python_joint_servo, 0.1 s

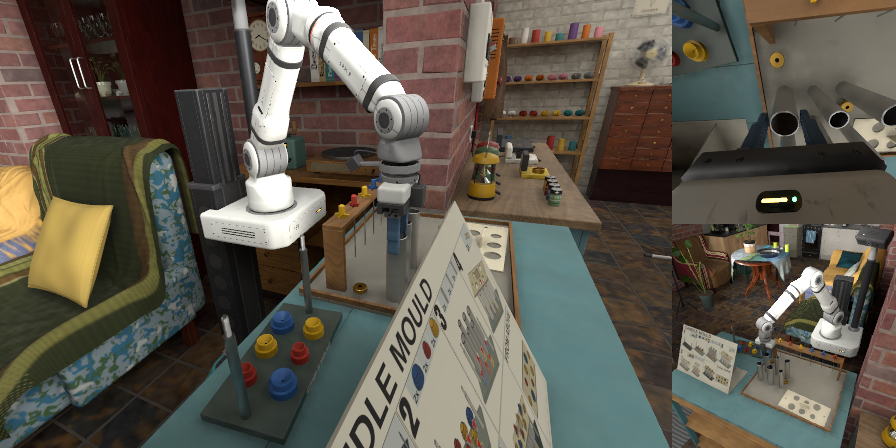R joints 30 30 96 0 54 151, 539 -282 137, 0 0 -100, 2 100 0, 45. Torso joints 502. Base. Camera 667 -841 416, -38 84 -39, 92 40 -5
arm.servo_j([0.532, 0.528, 1.675, 0.002, 0.938, 2.629])
arm.gripper.move(0.045)
torso.move(0.502)
base.move(0.000, 0.000, 0.000)

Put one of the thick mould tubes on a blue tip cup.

arm.servo_j([0.532, 0.529, 1.675, 0.002, 0.937, 2.629])
arm.gripper.move(0.005)
